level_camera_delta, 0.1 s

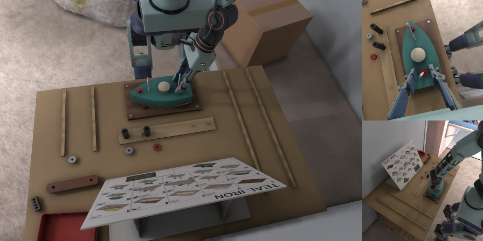R 42 663 490, -33 94 -7, -20 0 98, 38. Base. Camera 747, 7 89 46, 100 -7 0

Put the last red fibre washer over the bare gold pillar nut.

R500495500 B500500500
